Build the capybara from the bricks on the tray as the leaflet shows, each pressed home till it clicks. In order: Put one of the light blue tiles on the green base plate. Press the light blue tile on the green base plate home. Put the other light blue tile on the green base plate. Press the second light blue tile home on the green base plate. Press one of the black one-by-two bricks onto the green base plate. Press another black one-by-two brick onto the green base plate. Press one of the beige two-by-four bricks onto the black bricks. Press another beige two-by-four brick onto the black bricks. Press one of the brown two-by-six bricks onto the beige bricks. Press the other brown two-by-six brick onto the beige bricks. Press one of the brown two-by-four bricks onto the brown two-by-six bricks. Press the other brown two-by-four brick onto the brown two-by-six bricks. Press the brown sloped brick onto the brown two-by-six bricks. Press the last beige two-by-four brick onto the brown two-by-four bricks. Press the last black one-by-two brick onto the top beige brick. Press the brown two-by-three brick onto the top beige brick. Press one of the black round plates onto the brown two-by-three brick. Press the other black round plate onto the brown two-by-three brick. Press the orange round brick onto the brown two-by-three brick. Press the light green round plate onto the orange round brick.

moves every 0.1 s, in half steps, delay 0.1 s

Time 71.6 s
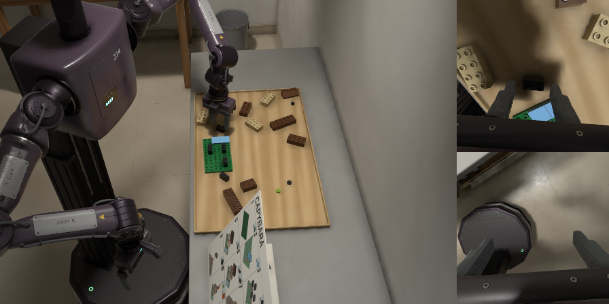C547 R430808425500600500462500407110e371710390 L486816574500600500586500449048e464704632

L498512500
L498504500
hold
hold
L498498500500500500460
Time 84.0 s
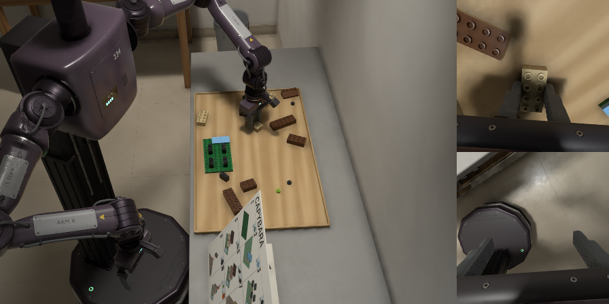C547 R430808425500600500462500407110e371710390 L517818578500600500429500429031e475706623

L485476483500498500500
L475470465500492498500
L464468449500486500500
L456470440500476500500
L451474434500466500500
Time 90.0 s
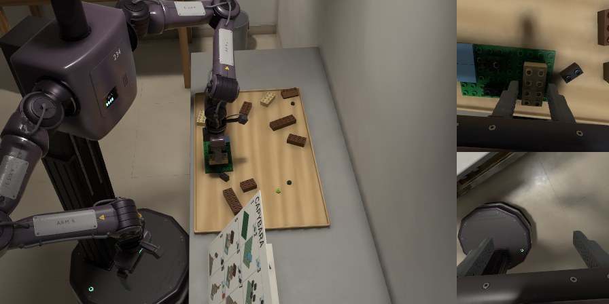C547 R430808424500600500462500407110e371710390 L485805533500600500508500400040e490712602

L539448569500484500500e472446563
L547470586500476500500e459456572
L552486594500472500500e449474570
L554498594500470500500
L554504594500470500500
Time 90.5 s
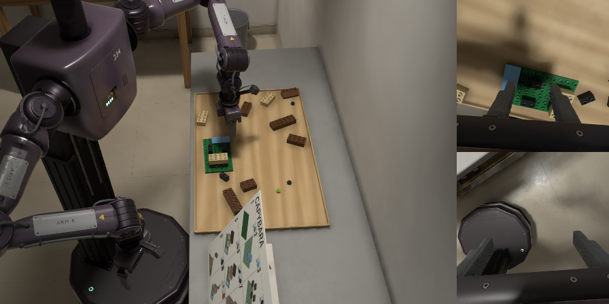C547 R430808425500600500462500407110e371709390 L499798556500600500531500405048e478702621

L552508594500470500500
L552512594500470500500
L552516592502470500500
L554516592502470498500
L552518592500470498500
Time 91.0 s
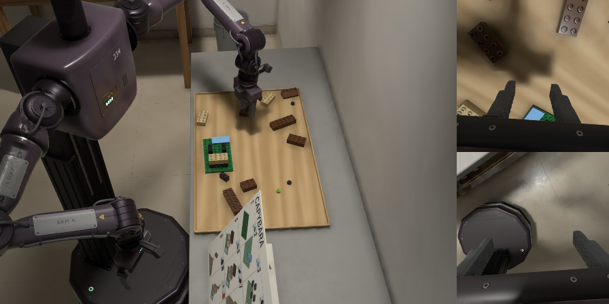C547 R430808425500600500462500407110e371710390 L514802582500600500557500418048e467701630

L550520592500470500500
L551522590500470500500
L549522586500470498500
L545520580502470498500
L536516565502474500500
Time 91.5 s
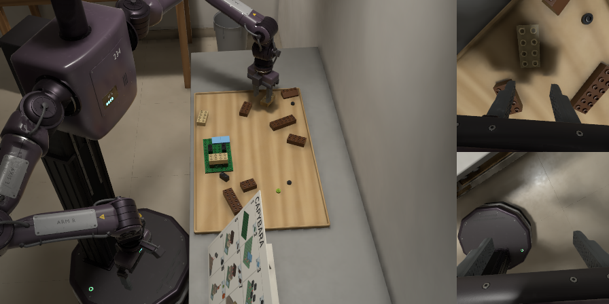C547 R430808425500600500462500407110e371710390 L528808607500600500578500438048e467702630

L526512545500482500500
L513506528500490498500
L504500512
hold
hold
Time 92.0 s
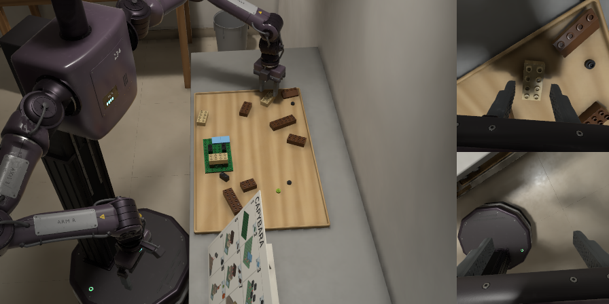C547 R430808425500600500462500407110e371710390 L532810614500600500584500445048e469703628

hold
hold
hold
L496498496
hold
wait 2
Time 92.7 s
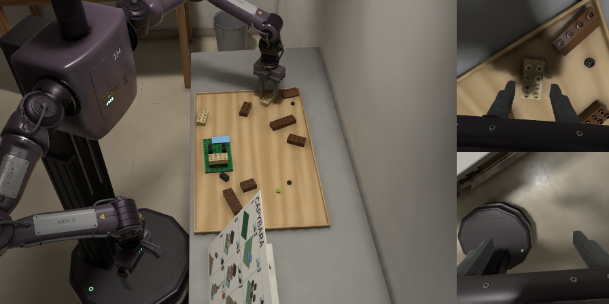C547 R430808425500600500462500407110e371710390 L532810613500600500584500445048e469703628

L496512498
L496526498
L496530498
L498528500
L498522500
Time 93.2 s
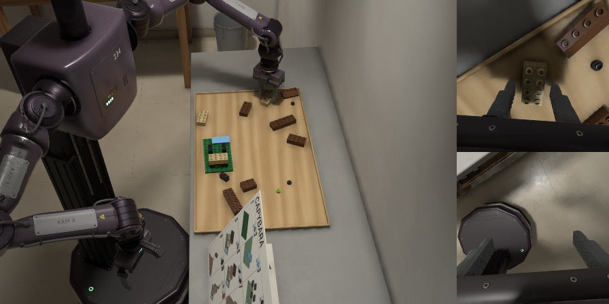C547 R430808425500600500462500407110e371710390 L532816613500600500584500445048e471705627

L498512500
L498504500
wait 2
L498498498500500500460
L498498498500500500460
L498498500500500500460
L498498500
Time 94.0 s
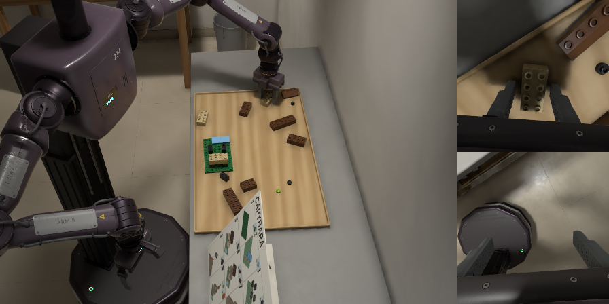C547 R430808425500600500462500407110e371710390 L532819613500600500584500445048e471706626

hold
L498498498500502500464
hold
hold
L498498500
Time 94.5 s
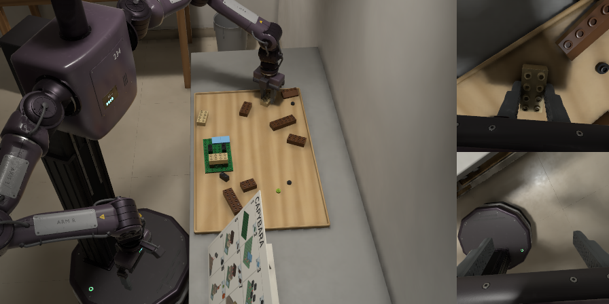C547 R430808425500600500462500407110e371710390 L532819613500600500583500445031e472706626

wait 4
L492482492
L483464481
L468458457500504500500
L452460438500512500500
L443468426500524500500
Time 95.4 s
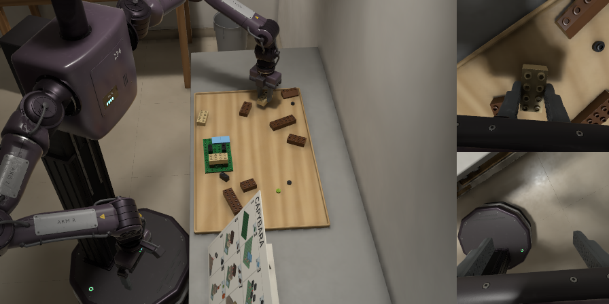C547 R430808425500600500462500407110e371710390 L525811604500600500581500441031e467703630

L441476420500532500500
L439482420500534502500
L439486418500534502500
L439488418500534500500e516498491
L439490418500534500500
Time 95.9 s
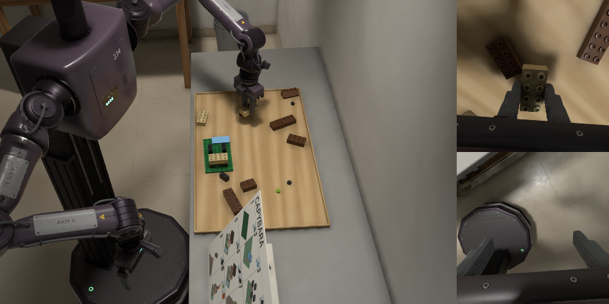C547 R430808425500600500462500407110e371710390 L509806582500600500558500418031e466702631

L439490418500534500500
L437494420500534500500
L439494418498534500500
L439496420498534502500
L443496428500534500500
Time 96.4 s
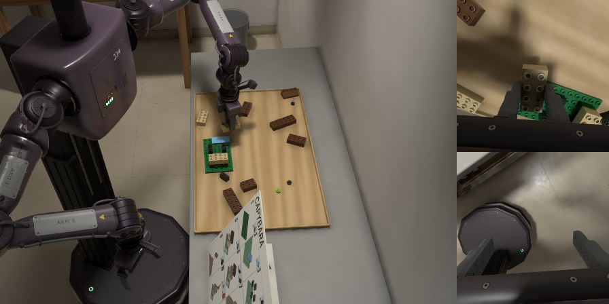C547 R430808425500600500462500407110e371710390 L492804559500600500528500404031e474705624

L452498436500532500500e544512456
L462498451500524500500e537508461
L475498467500516500500e527504471
L485500485e513506483
L494500496498502500500e502502496
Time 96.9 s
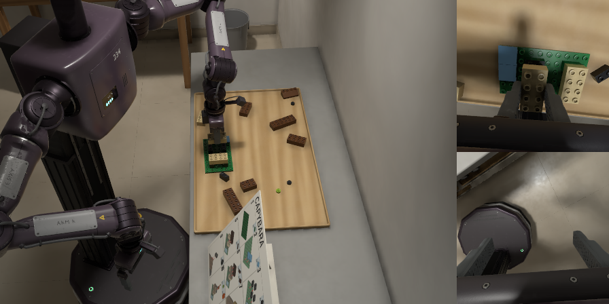C547 R430808425500600500462500407110e371710390 L483804547500600500508500400031e482707615

hold
L500498502500500500500
hold
hold
hold
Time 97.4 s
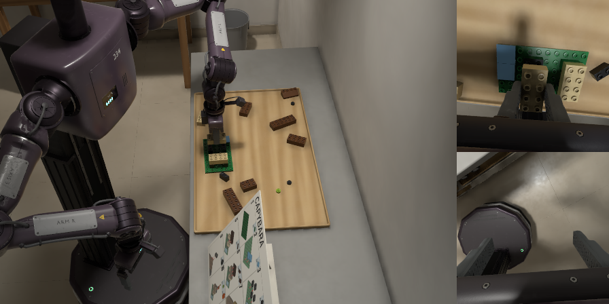C547 R430808425500600500462500407110e371709390 L483804547500600500508500400031e482707615

L498500502
L498500504
L498500504
hold
L498500502
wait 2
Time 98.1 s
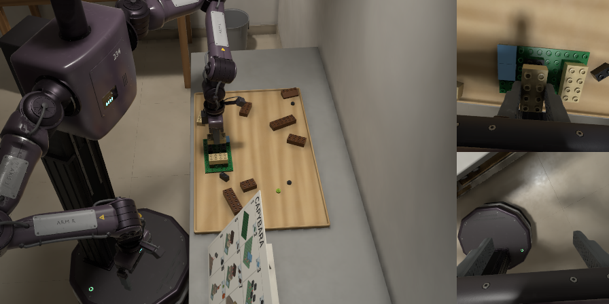C547 R430808425500600500462500407110e371709390 L483804547500600500508500400031e482707616

L500522500
L500540500
L498534502
L498518502
L498506502
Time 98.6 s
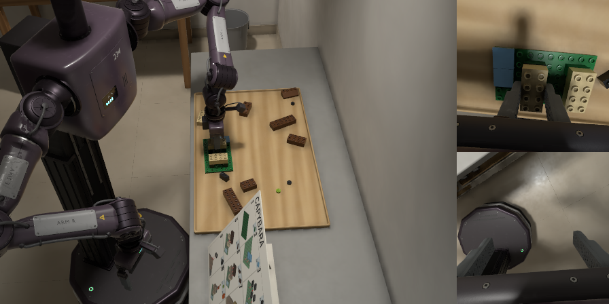C547 R430808425500600500462500407110e371709390 L483811547500600500508500400031e483710614

L498502504
L496502502
L496500500
hold
L500500498
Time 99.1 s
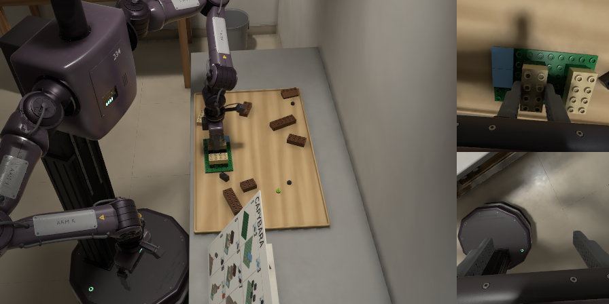C547 R430808425500600500462500407110e371709390 L483811547500600500508500400031e483710614

L500500500
L502500502
L500500502
hold
L498506500
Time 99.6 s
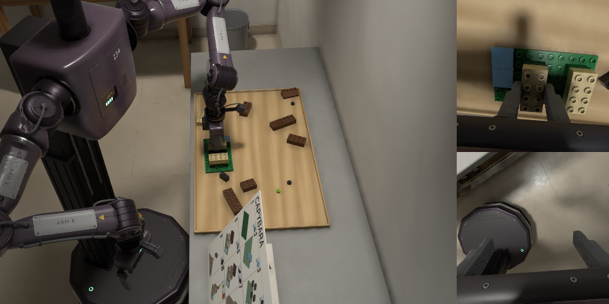C547 R430808425500600500462500407110e371709390 L483811547500600500508500400031e482710614

L498510500
L498514500
L498514500
L498514500
L498512500
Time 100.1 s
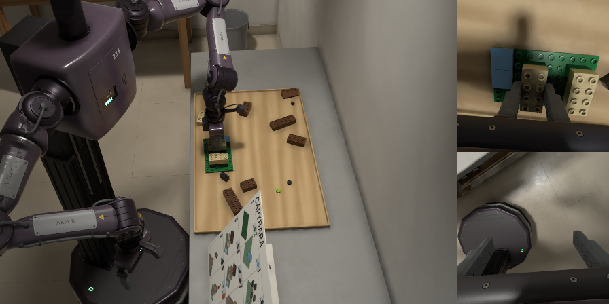C547 R430808425500600500462500407110e372709390 L483812547500600500508500400031e483710614

L498506500
L498500500
hold
hold
hold
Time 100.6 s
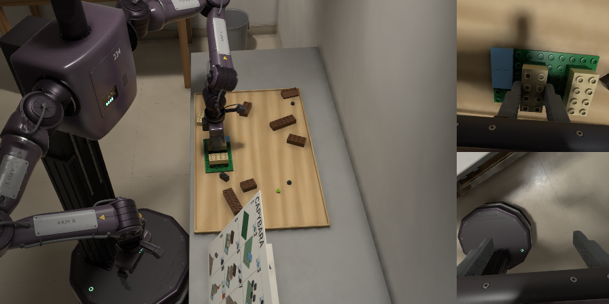C547 R430808425500600500462500407110e371710390 L483812547500600500508500400031e483710614

hold
L498498500500500500510
L498498500500500500509
hold
L498500502
L498496502
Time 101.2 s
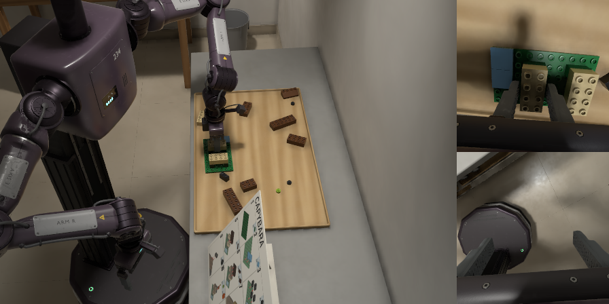C547 R430808425500600500462500407110e371709390 L483812547500600500508500400041e483710614

L498480502
L500460498500502500508
L503442480500510500500
L508434460500520500500
L511448434500536500500e548474438
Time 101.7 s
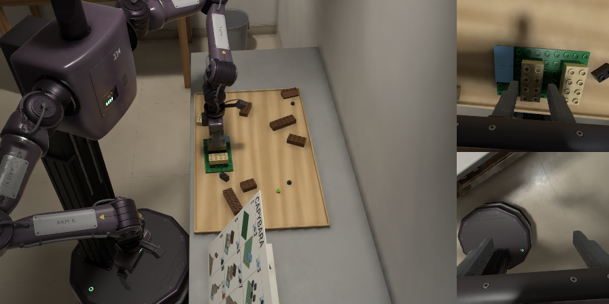C547 R430808425500600500462500407110e371709390 L484802544500600500502500400040e485707612

L517468415500548500500e561460408
L523488407500554500500e554468396
L522502405500556500500e542488394
L518512407500556500500e532498399
L519518409500554500500
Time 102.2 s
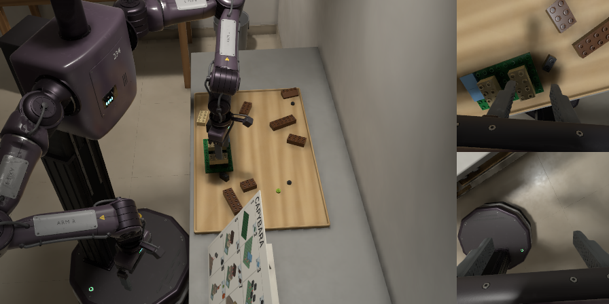C547 R430808425500600500462500407110e371710390 L490797520500600500456500410048e498701585

L521522407498554500500
L519530411498556500500
L517534423500556500500
L514534437500552500500
L510530458498540498500e492522452
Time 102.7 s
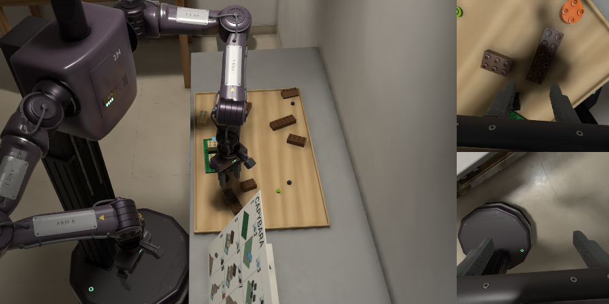C547 R430808424500600500462500407110e371710390 L495805495499600501416500446048e499704559

L505526478498526498500e493520472
L502516492498514500500
hold
hold
hold
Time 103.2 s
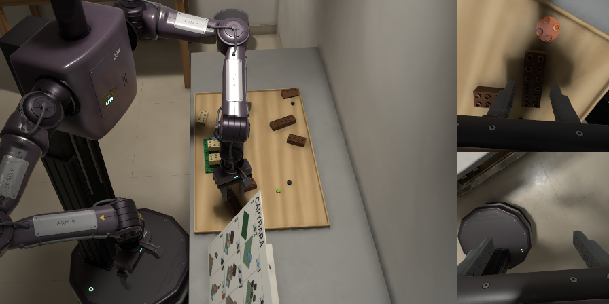C547 R430808425500600500462500407110e371709391 L496810490500600500408500461048e498707556

hold
hold
L498498504
L498496504
hold
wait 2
